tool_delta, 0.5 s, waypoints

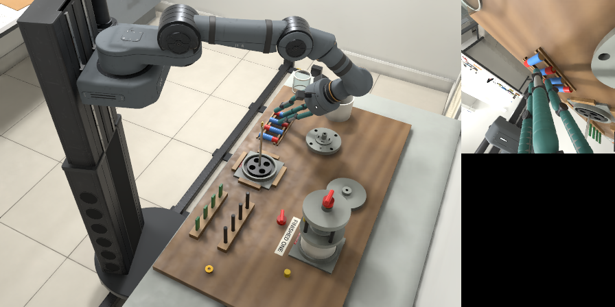R 167 1007 1148, -63 71 33, 63 71 -33, 30. Base. Camera 1070, 0 72 70, 100 0 0

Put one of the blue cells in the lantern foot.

R499515515500500500500 B500500500
